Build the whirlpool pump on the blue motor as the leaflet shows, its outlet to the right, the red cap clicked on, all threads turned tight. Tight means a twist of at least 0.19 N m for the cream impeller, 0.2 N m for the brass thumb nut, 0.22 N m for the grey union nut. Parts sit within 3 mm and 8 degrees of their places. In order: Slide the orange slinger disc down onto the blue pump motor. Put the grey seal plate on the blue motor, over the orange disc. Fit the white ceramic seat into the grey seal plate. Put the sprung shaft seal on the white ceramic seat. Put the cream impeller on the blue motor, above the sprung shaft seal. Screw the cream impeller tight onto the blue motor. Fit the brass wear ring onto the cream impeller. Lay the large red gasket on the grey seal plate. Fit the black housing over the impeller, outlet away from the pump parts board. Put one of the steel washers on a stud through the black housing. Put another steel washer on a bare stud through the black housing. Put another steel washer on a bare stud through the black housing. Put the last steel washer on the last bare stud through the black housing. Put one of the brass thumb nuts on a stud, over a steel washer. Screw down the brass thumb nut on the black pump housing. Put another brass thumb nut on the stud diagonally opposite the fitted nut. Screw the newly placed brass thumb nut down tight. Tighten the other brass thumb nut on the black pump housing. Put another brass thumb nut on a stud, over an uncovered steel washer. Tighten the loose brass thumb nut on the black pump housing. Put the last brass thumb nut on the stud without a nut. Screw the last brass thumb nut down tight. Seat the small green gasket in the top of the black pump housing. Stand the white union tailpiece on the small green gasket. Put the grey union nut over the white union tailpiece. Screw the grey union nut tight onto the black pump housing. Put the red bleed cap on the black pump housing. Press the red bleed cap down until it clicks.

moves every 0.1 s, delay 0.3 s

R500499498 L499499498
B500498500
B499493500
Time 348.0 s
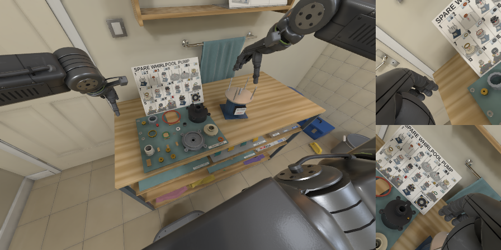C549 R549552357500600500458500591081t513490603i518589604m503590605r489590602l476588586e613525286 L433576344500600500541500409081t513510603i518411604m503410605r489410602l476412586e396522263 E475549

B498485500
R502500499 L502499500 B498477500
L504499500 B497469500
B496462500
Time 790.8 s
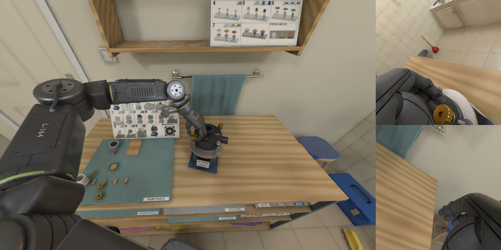C542 R619557290500600500531500595081t513490603i518589604m503590605r489590602l476588586e620532195 L507596343498600500406498534025t512480605i520443605m505442605r492465549l482466544e422542323 E518542

L500498497500434498500l500500501e504484497
L500498498501430498500
L500497501502426498500r500500501
L501497501504423498500m500501500e547485514
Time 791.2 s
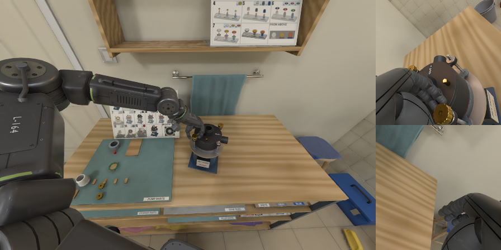C542 R619557290500600500531500595081t513490603i518589604m503590605r489590602l476588586e620532195 L507596343498600499408497462025t512480605i520442605m505442605r492466553l482467548e417530318 E518542

L501497501504423499500e564474511
L500498500503424500500e579457501
L500498500503441501500e569460495
L499497500503463501500t501500500r500500501l500500501
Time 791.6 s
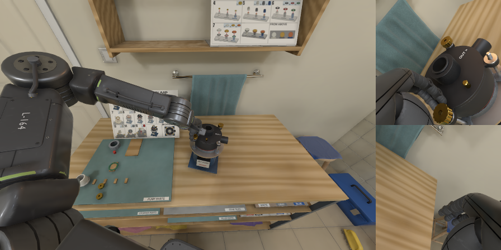C542 R619557290500600500531500595081t513490603i518589604m503590605r489590602l476588586e620532195 L507596343500600497460497408026t512480605i520442605m506442605r492466554l482467549e423528320 E518542

hold
hold
hold
hold
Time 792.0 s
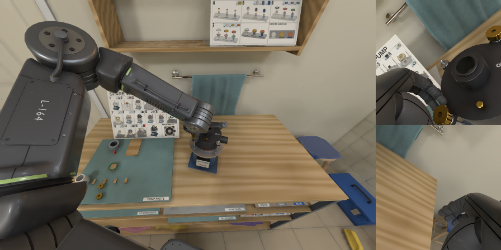C542 R619557290500600500531500595081t513490603i518589604m503590605r489590602l476588586e620532195 L507595343501600500518499402026t512480605i520442605m506442605r492466555l482467549e442516320 E518542

Lt500497500m500501500
Lt500494500i500504500m500505500
hold
Li500504500m500502500
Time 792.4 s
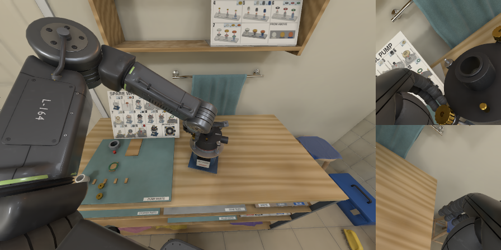C542 R619557290500600500531500595081t513490603i518589604m503590605r489590602l476588586e620532195 L507595343500600500521500402025t513480605i520442605m506442605r492466555l482467550e445515320 E518542

Lt500494499i500501500m500502499
Lt502480493i499507498m499509496r500500499l500500499
Lt503469486i498513495m499514493r500500497l501500498
L498500500500509500500t503472487m499514494e496495497
L498500500500521500500t503473488i498514495l501499498
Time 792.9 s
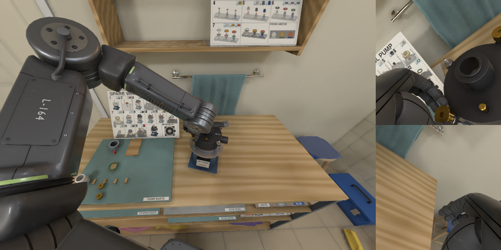C542 R619557290500600500531500595081t513490603i518589604m503590605r489590602l476588586e620532195 L507595343500600500521500402020t513476605i520444605m506444605r492466555l482467550e445515320 E518542

L498499500500537500500m500514495r500500498l501500498
L498500500499551500500t503472488i498513496m500513495r500500498e448521501
L499499500499561500500t502474489i498512496m500512495r500500498l500500498e436535501
L498500500500566500500t501476490i498511496m500511495r500500498l500500498
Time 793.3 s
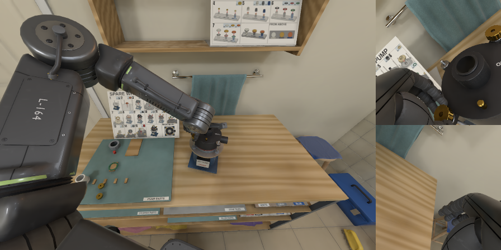C542 R619557290500600500531500595081t513490603i518589604m503590605r489590602l476588586e620532195 L507595343500600500510500401016t513474604i520446605m504446604r492466552l483467547e444515319 E518542

L498500500501568499500t501478492i498510497m501510496r500500498e445535495
L498500499501568499500t501480493i499509498m501509497r500500498l500500498e456531494
L499500499500567498500t500480493r500499498
L499499500500566498500t500482494m500509497l500499499
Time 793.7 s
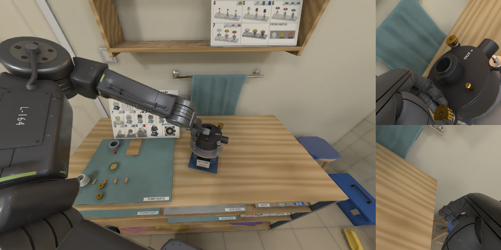C542 R619557290500600500531500595081t513490603i518589604m503590605r489590602l476588586e621532195 L507595343499600499451498413016t513474604i520446605m504446605r492466550l483467545e428521319 E518542

L499499500500566498500t501484494i498508497m500508497
L500500500500566498500t501485495i498507498r499499499
L500500499499567498500l500499499
L500500499498568498500t500483494i498509498m500509497e527532519
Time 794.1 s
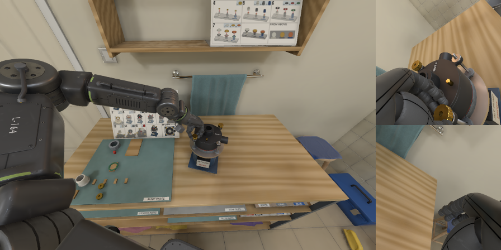C542 R619557290500600500531500595081t513490603i518589604m503590605r489590602l476588586e620532195 L507595343497600499406497466017t512474604i521445605m505445605r492465548l482466544e416530318 E518542

L500500498498569498500t500480492i498511496m500510496r500499499e539521520
L500499498498569498500
L500499498498555498500
L500499498498535499500t501478491i498511496m500511495e528505509
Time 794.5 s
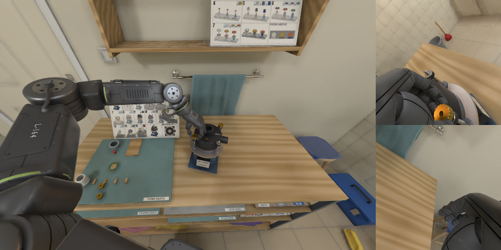C542 R619557290500600500531500595081t513490603i518589604m503590605r489590602l476588586e620532195 L507595344498600501406498534017t513474604i520445605m505445605r491465547l482465543e419541322 E518542

Lt502474489i498513496m500513495
Lt502472488i498514496
L499499498500502500500
L499499498t502473488i498513496
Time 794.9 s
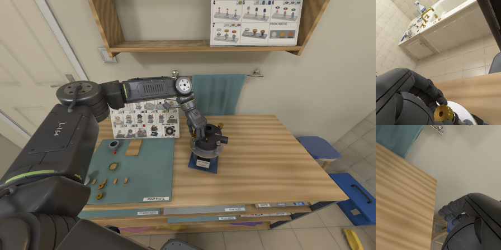C542 R619557290500600500531500595081t513490603i518589604m503590605r489590602l476588586e620532195 L507595343500600500438500578016t513474604i520445605m505445605r492464547l482465543e430545327 E518542

Lt501475490i498511496m500511496
Lt501480493i498508497m500509497
Lt500491498i499504499m500504499
Lt501500500i500500501m500500499
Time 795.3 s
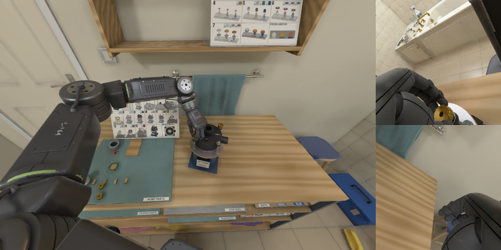C542 R619557290500600500531500595081t513490603i518589604m503590605r489590602l476588586e620532195 L507595343500600500440500580016t513475604i520446605m505446605r492464547l482465543e432545327 E518542

Lt500501500i500499500m500499500
Lt500501500i500498500m500498500
Lt500501499i500497499m500498500
Lt500502500i500497500m500497500
Lt500502499i500498500
Lt500501500i500499500m500500499
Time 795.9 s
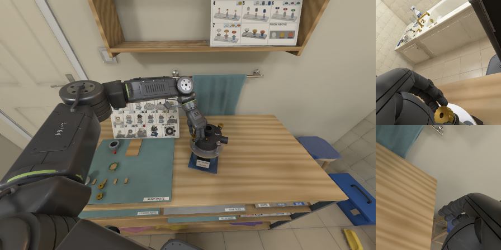C542 R619557290500600500531500595081t513490603i518589604m503590605r489590602l476588586e620532195 L507595343500600500440500580021t513478605i520444605m505444605r492464547l482465543e432545327 E518542

L499500499500491500500t500501500m500501500r500501503l500500502
L499500499500477500500l500501503
L499500499500458500500r500502506l501502505e469492489
L498499499501442500500m500499500r500501503l500501503
L498499499501432500500l500500503e459475479
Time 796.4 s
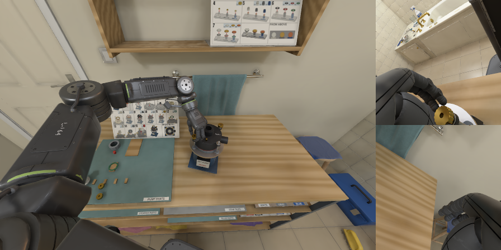C542 R619557290500600500531500595081t513490603i518589604m503590605r489590602l476588586e620532195 L507595343500600500439500579025t512480604i520442605m505442605r492464547l482465543e432545327 E518542

L498499499501426499500r500500502l500500502
L500498499500428498500
L500498498500432497500
L500498497500435497500r500500502l500500501e499474491
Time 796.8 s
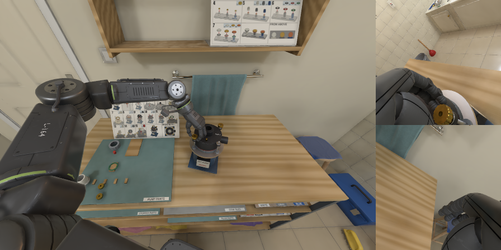C542 R619557290500600500531500595081t513490603i518589604m503590605r489590602l476588586e620532195 L507596343498600501408498539026t512480605i520442605m505442605r492466552l482467547e421541323 E518542

L500498497501433498500t500499500
L500498498502429498500
L501497501503425498500m500501500r500500501
L501497502503423498500e551483513
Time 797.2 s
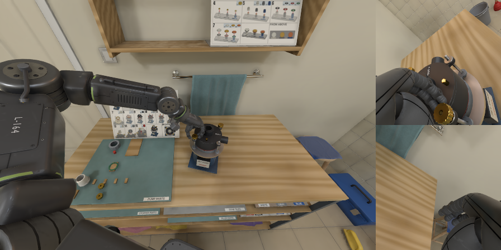C542 R619557290500600500531500595081t513490603i518589604m503590605r489590602l476588586e620532195 L507596344497600499406497466026t512480605i520442605m505441605r492466554l482467549e417529318 E518542

L501497501503423499500e570466507
L501497500503429500500e577456498
L500497500503449501500
Le538477494
